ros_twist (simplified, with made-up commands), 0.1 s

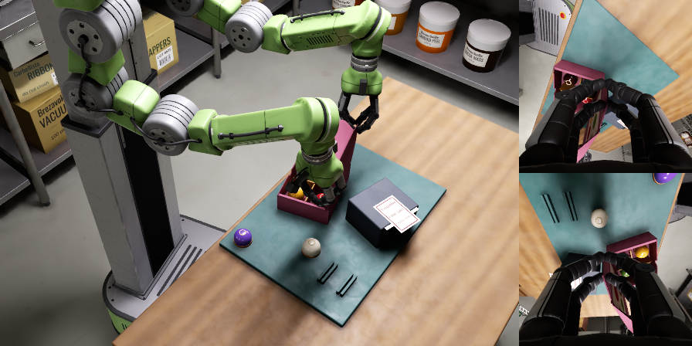R 503 -113 1026, 7 20 -98, -95 31 0, 0, tips 19 -7 146, 18 6 146, -18 6 147, -18 -8 147. L 501 129 1024, 7 -20 -98, 95 32 0, 0, tips 19 6 146, 18 -7 147, -18 -7 146, -18 8 146. Base. Camera 720 -908 1972, -28 62 -73, 91 41 0

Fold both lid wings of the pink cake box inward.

right_twist: {linear: {x: -0.050, y: 0.022, z: 0.002}, angular: {x: -0.01, y: -0.01, z: -1.39}}
right_gripper: {position: 0.000}
right_thumb: {thumb_x: 0.000, thumb_y: 0.000, thumb_z: 0.000}
right_index: {index_x: 0.000, index_y: 0.000, index_z: 0.000}
right_middle: {middle_x: 0.000, middle_y: 0.000, middle_z: 0.000}
right_ring: {ring_x: 0.000, ring_y: 0.000, ring_z: 0.000}
left_twist: {linear: {x: -0.053, y: -0.032, z: -0.001}, angular: {x: 0.00, y: -0.02, z: 1.40}}
left_gripper: {position: 0.000}
left_thumb: {thumb_x: 0.000, thumb_y: 0.000, thumb_z: 0.000}
left_index: {index_x: 0.000, index_y: 0.000, index_z: 0.000}
left_middle: {middle_x: 0.000, middle_y: 0.000, middle_z: 0.000}
left_ring: {ring_x: 0.000, ring_y: 0.000, ring_z: 0.000}
cmd_vel: {linear: {x: 0.000, y: 0.000}, angular: {z: 0.00}}
